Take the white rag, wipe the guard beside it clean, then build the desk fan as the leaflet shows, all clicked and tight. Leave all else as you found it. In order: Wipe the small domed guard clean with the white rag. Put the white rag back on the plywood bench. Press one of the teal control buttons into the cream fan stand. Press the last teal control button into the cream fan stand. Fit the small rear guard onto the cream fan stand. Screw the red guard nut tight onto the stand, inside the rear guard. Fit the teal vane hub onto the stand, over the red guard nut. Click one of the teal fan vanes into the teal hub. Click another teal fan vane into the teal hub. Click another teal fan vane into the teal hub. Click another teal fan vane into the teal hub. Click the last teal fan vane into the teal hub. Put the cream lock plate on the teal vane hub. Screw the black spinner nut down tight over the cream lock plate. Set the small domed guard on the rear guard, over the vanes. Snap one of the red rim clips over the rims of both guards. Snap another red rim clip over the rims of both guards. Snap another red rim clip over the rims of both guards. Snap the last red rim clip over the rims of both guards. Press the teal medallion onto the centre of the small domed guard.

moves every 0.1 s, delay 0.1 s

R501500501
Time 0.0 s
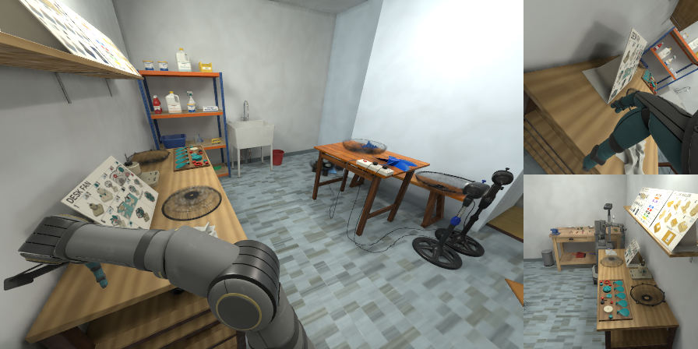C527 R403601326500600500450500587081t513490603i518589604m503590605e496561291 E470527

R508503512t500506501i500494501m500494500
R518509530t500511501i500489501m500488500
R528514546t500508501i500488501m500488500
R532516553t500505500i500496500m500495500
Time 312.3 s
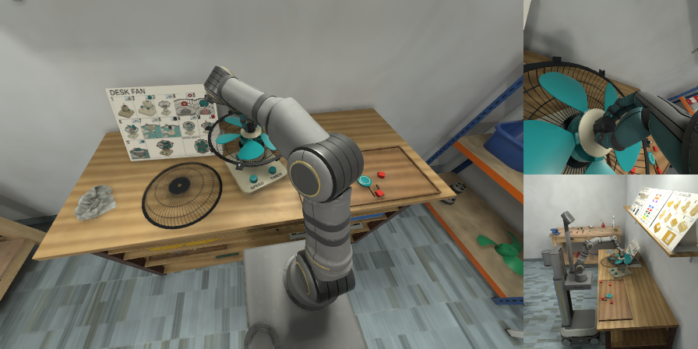C553 R491598380500600500566500575025t514520605i520557605m505558605e524553296 E491553

R501501499499506500500t499513497
hold
R501501499500501500500
hold
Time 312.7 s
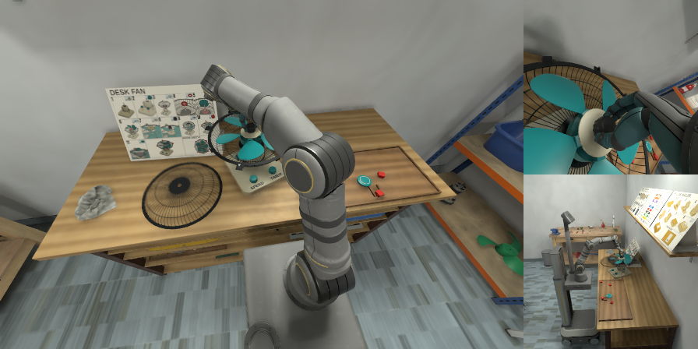C553 R491598380500600500570500571025t513520605i520557605m505558605e523553298 E491553

hold
R501500500t499510498i499495499m500494498
R502500501t500503500i500498500m500498500
R502499501t500499500i500501500m500501500
Rt500499500i500502500
R502499502502500498500t500499500i500502500m500502500
R503499502504500496500t500499500i500503500m500503500
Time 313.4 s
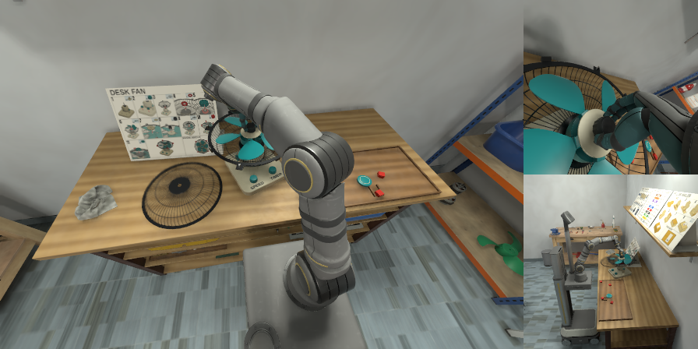C553 R491598381501600500570500571029t513517605i520559605m505559605e523554298 E491553

R505499504506500495500t500496500i500506500m500506500
R506499507507500494500t500490499i500511500m500511500
R505499513505498495500t499488499i500511500m500510500
R503500518502497497500t499491499
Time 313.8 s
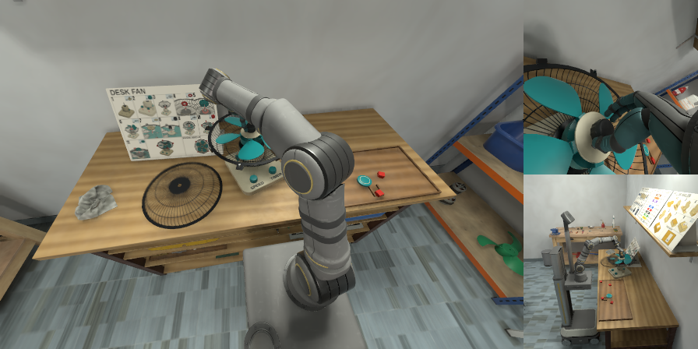C553 R493597383507599507570490571047t513508605i520567605m505567605e522553298 E491553

R503500519501496499500t499495499
R505500517500495500500
R509500514500495500500t500503500m500501500
R513500511500495501500t499505500
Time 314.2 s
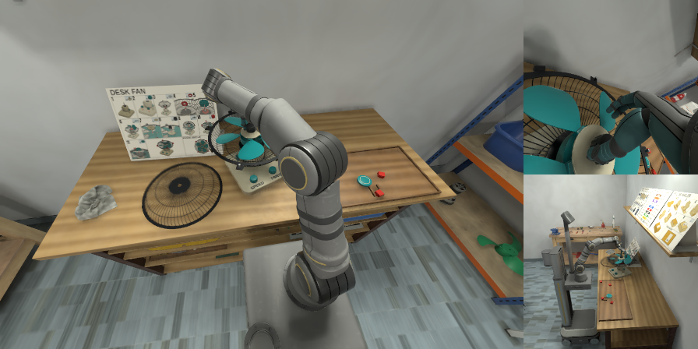C553 R494597389508599508566488575061t514498604i520572605m505572605e522555301 E491553

R516500505500495500500t497507500
R516500499500495500500t493507500
R514500494500495500500t490507500
R511500489500495500500t489504501
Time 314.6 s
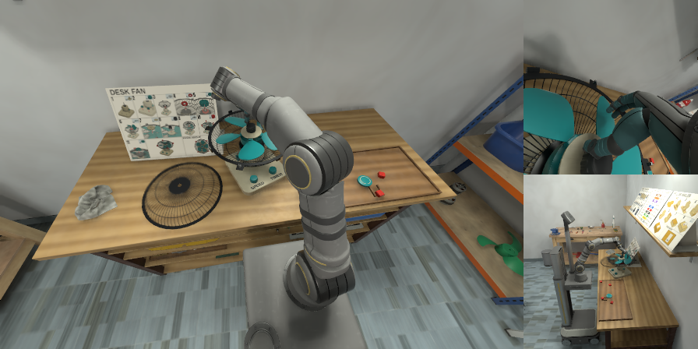C553 R498597390508599509562488578053t523507604i520572605m505572605e525553298 E491553

R507500485500494500500t486499500
R500501483500493500500t484493500
R492501485500493500500t488489499
R487501489500494500500t494487499
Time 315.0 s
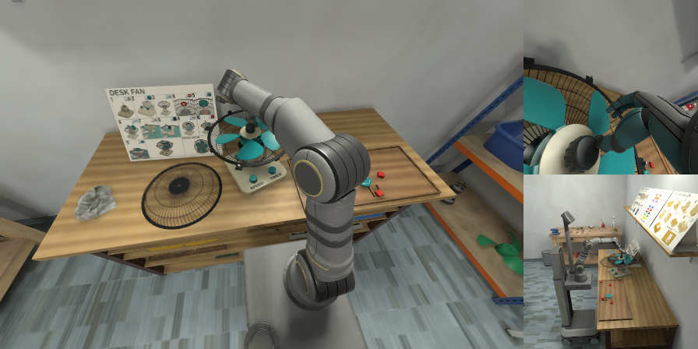C553 R499597386507599510557488582046t508513604i520572605m505572605e526550292 E491553

R485500496500495500500t499490500
R485500500500495500500t503492500
R486500506500495500500t506494501
R488500510500496500500t509498501
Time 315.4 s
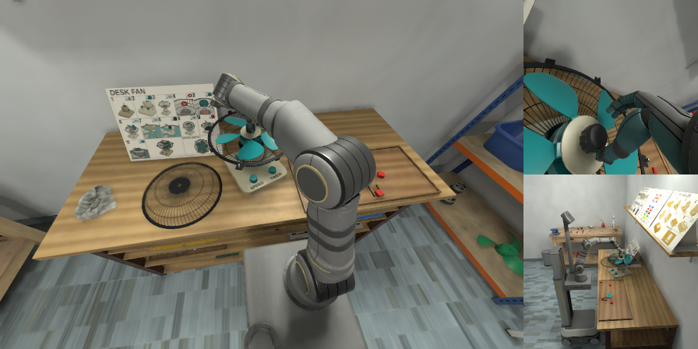C553 R494597385506599510551488585058t502502603i520572605m505572605e526551293 E491553

R493500514500496500500t510501501
R498500516500496500500t510505501
R505501516500495500500t508507501
R510500514500495500500t504509501
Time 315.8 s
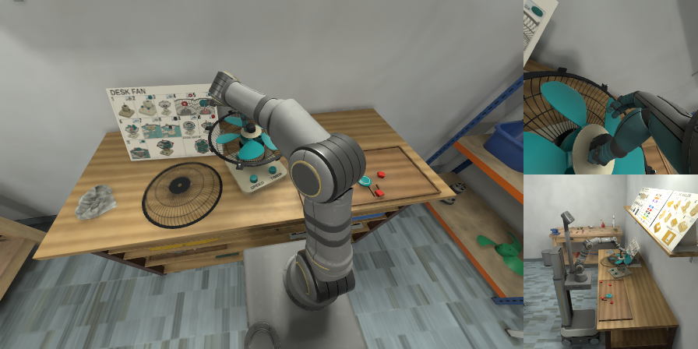C553 R491597389506599510546488588062t514498604i520572605m505572605e525552296 E491553

R514500509500496500500t500509500
R516500504500496500500t496510500
R516501498500495500500
R515501493500495500500t492503500
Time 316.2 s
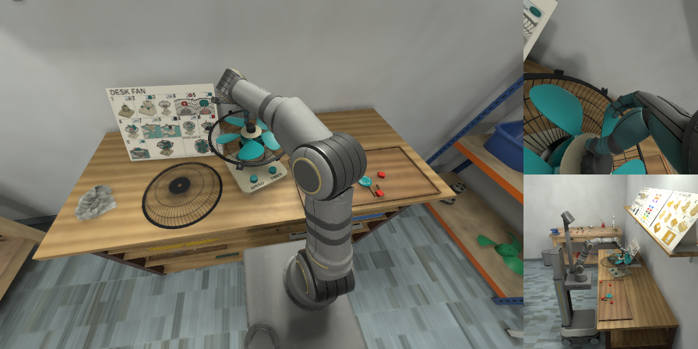C553 R495597392505599511541488590051t523509604i520572605m505572605e527551295 E491553

R511501488500495500500t490498500
R505501485500495500500t488492501
R497502484500494500500t487486501
R491502486500494500500t491483500
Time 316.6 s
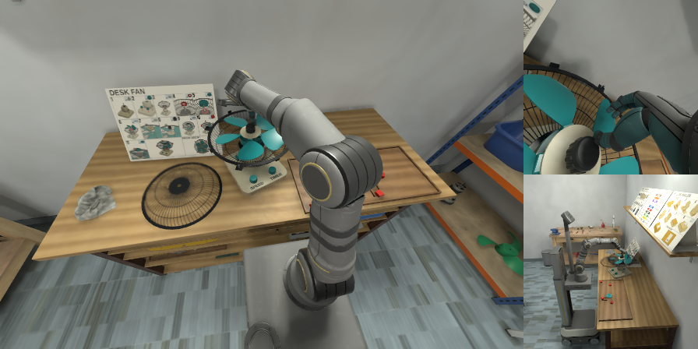C553 R498597389504599511537488592040t515520603i520572605m505572605e528550291 E491553

R486501491500494500500t497482500
R484500496500495500500t502486499
R484500502500495500500t506490500
R486501507500496500500t509496500
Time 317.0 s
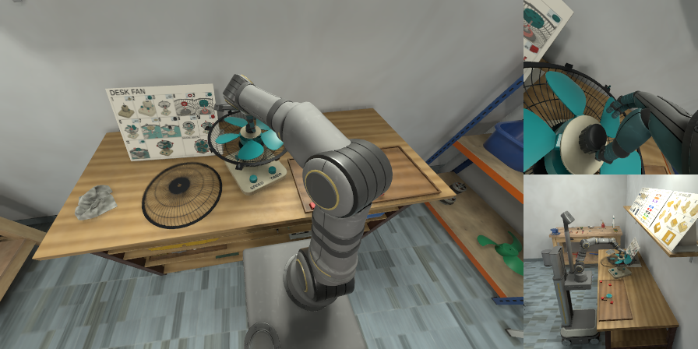C553 R493597385504599511529488595060t503500603i520572605m505572605e528549289 E491553

R491500512500496500500t509501501
R495500514500496500500t509504501
R501500516500495500500t506507501
R506501514500496500500t503508501
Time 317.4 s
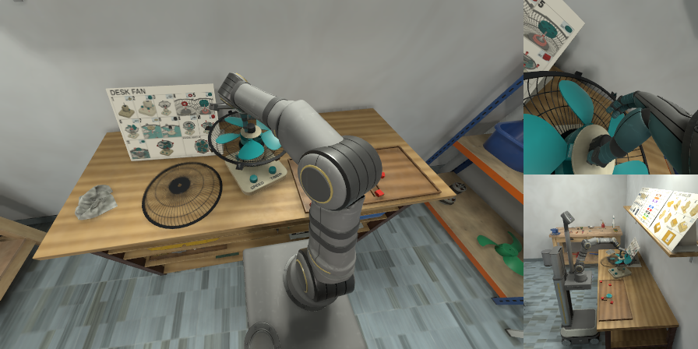C553 R490597389503599511524488596063t515497604i520572605m505572605e528550293 E491553

R507500510500497500500t500509500
Rt497509500
Rt494508500
Rt492505500
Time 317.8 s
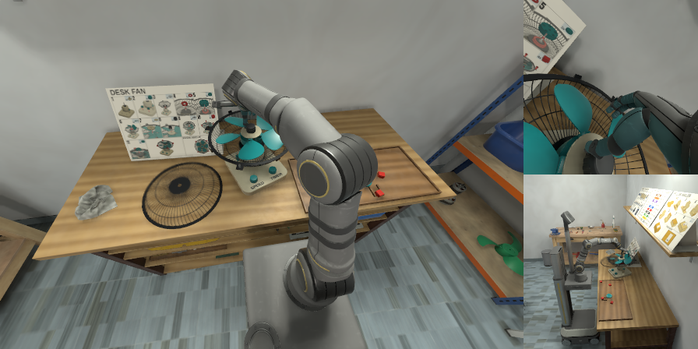C553 R490597392503599511520489597054t520506604i520572605m505572605e528551294 E491553

Rt491503500
Rt491501500
Rt491500500
Rt490498500
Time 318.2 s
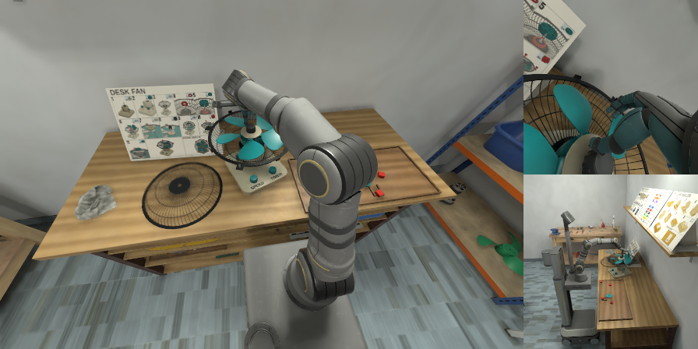C553 R490597392503599511520489597050t517510604i520572605m505572605e528551294 E491553

hold
R506500501500499500500t490496499
R511500502500498500500t490495499
R515500501500496500500t490494499
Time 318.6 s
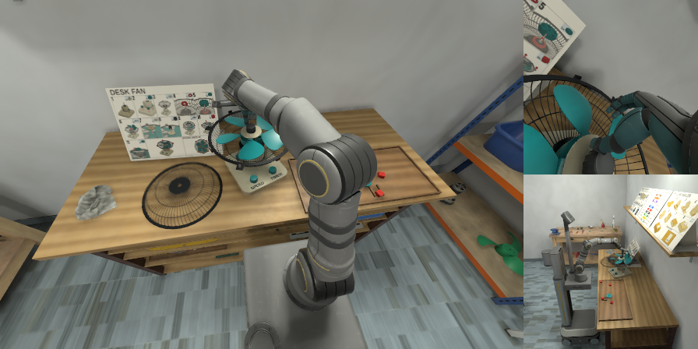C553 R490597392503599511520489597049t515511605i520572605m505572605e528551294 E491553

R517500497500495500500t489493499
R515501492500495500500t488490499
R510502487500495500500t491487498
R504501485500495500500t497486499
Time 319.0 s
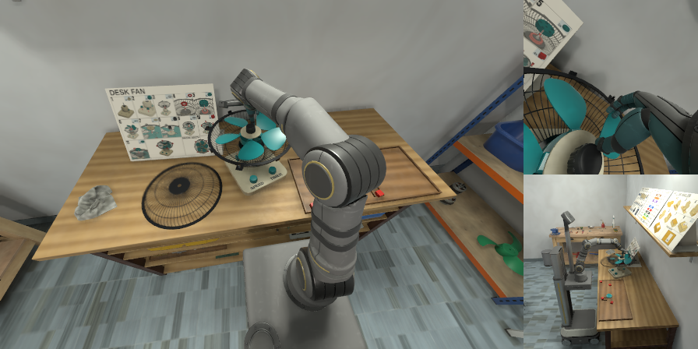C553 R495597391502599511515489598048t505512604i520572605m505572605e530549290 E491553

R498500486500495500500t502489499
R494500488500495500500t505492500
R490500491500495500500t506497500
R487500495500495500500t507500501
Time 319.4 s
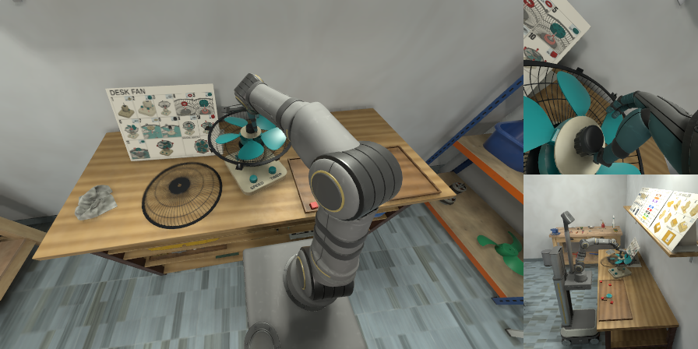C553 R494598387501599512510488599060t504500603i520572605m505572605e531548286 E491553

R486500501500495500500t507503501
R487500506500495500500t507504501
R489500511500496500500t507506501
R494500514500496500500t505508500
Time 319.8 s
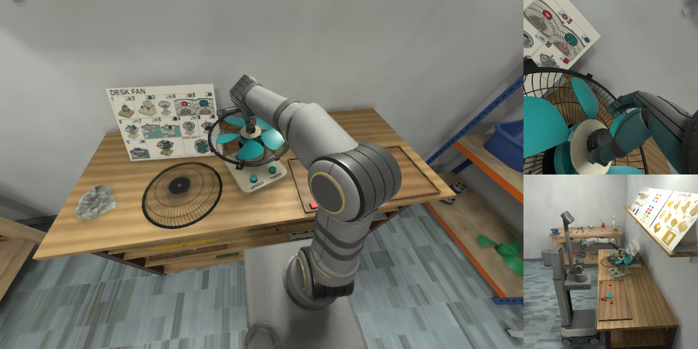C553 R489598387501599512502488599062t512498604i520572605m505572605e530548288 E491553

R499500516500495500500t502509500
R505500515500495501500t499510500
R510500512500495501500t497508500
R514500508500496500500t494507500
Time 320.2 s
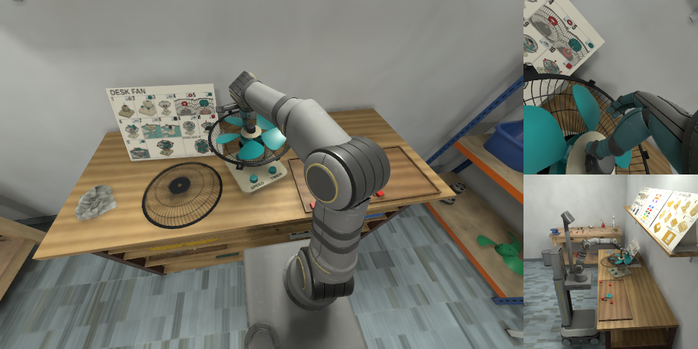C553 R488598391499599511497489599054t519506604i520572605m505572605e530550292 E491553

R516500503500495500500t492503500
R516501498500495500500t490499500
R514501492500495500500t488494500
R509502487500495500500t490489500
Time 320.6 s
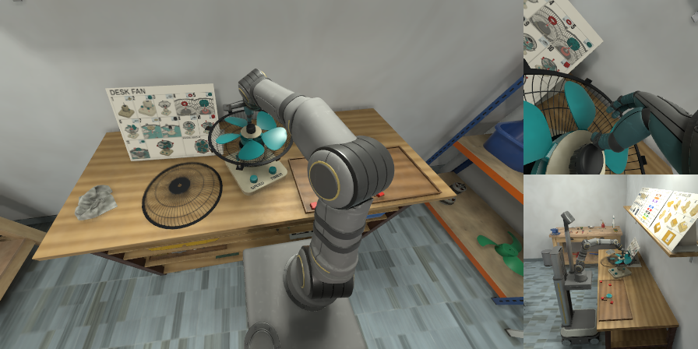C553 R491597392499599512492488599042t518518604i520572605m505572605e532549290 E491553

R503502485500495500500t494486500
R497501485500495500500t499485500
R491500488500495500500t503487500
R487500491500495500500t506490501
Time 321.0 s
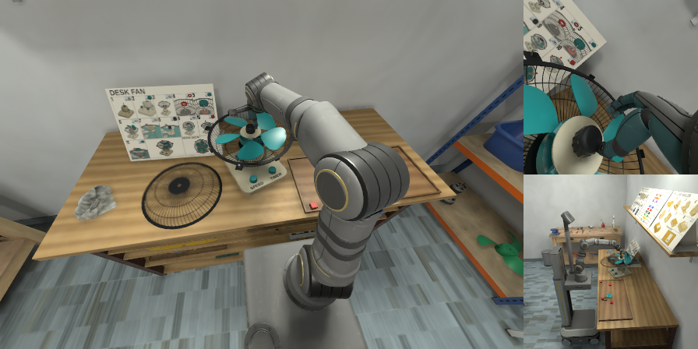C553 R493598387498599512485488598053t504507603i520572605m505572605e532548285 E491553

R485500496500495500500t509494501
R485500501500496500500t510499501
R487500507500496500500t509503501
R490500512500496500500t507506501
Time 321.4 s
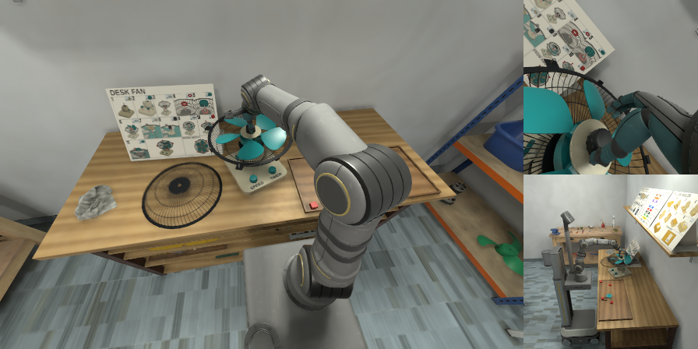C553 R488598386498599512479488597063t509497604i520572605m505572605e532548285 E491553

R495501515500495500500t504508501
R501500515500495500500t501509501
R506500514500495500500t498510500
R511500511500495500500t495509500
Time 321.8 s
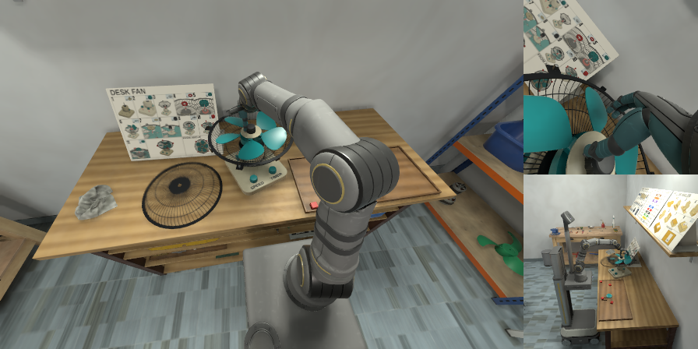C553 R486598390497599511473488596058t521502605i520572605m505572605e532549291 E491553

R514500506500495500500t493506500
R517500501500495500500t491502500
R516501495500495500500t489497500
R514502491500495500500t487492500
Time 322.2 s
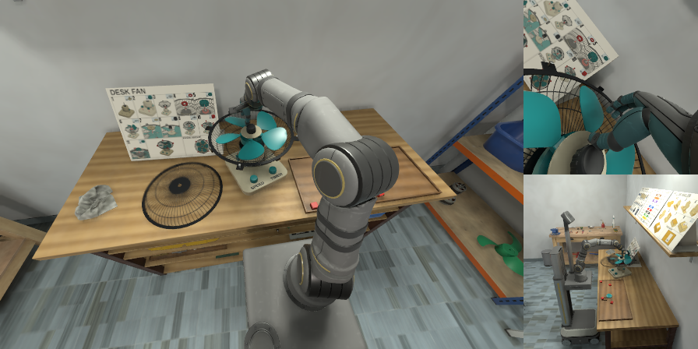C553 R489597392496599511468488594042t521518604i520572605m505572605e534549290 E491553

R509503487500495500500t487486500
R503503484500495500500t492481500
R495501485500495500500t498482500
R492501486499496500500t503485500
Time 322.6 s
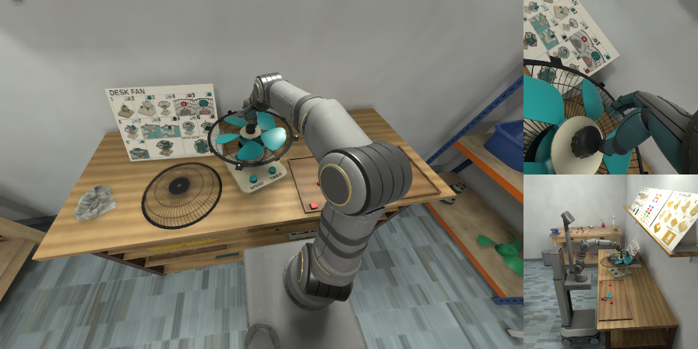C553 R491598388496599511462488592047t503513603i520572605m505572605e534548286 E491553

R496502486496497499500t507484500
R500501486493499498500t511491501i500497500m500497500
R505502488491500496500t508500500
R505502491491500496500t505508501
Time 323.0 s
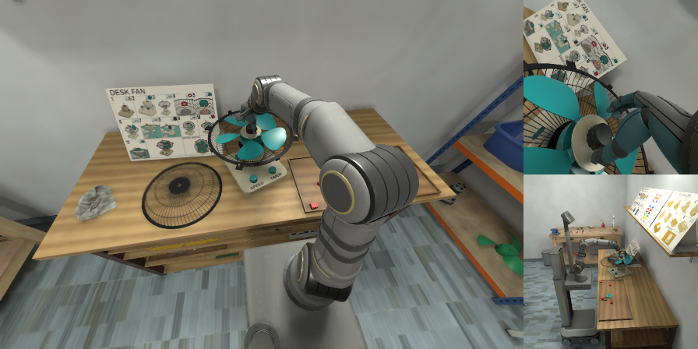C553 R490598383497600506459493591060t509499604i520571605m505571605e534547285 E491553

R504501495t503509501
R502500498t502508501
hold
hold
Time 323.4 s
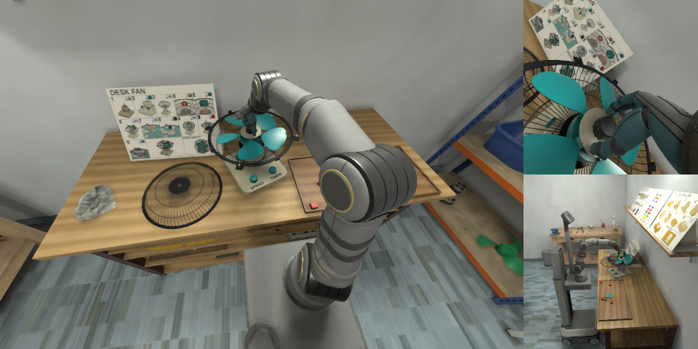C553 R491599380500600500459500591049t513508605i520569605m505570605e534548285 E491553

hold
R501500500t500502500i500498500m500498500
R501500499t500505500i499497500m500497500
Rt500501500i500498500m500498500
Rt500505500i500493500m500493500
Rt500510500i500489500m500489500
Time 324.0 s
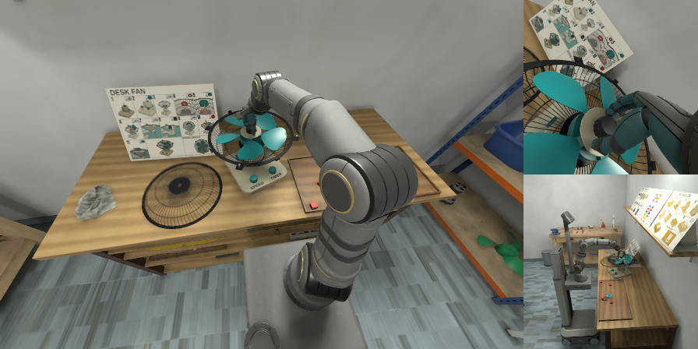C553 R491599380500600500459500591043t513511605i520567605m505567605e534547285 E491553

Rt500511500i500488500m500488500
Rt500511500i500488500m500488500
Rt500504499i499497499m500497499
Rt501512496i498493497m500493496
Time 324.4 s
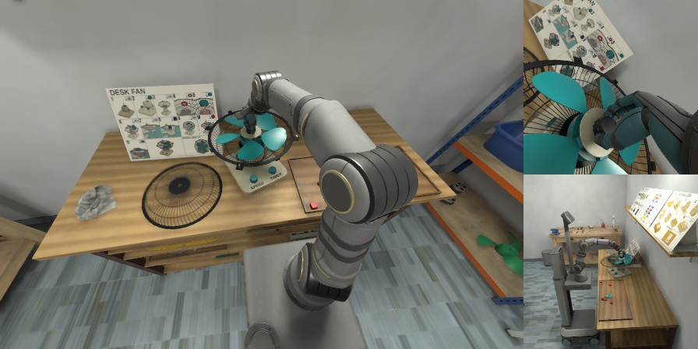C553 R491599380500600500459500591027t513519605i521558607m505559607e534547285 E491553

Rt502522492i498489496m500489494
Rt503525491i498486496m500486494
Rt503525491i498485496m499485495
hold
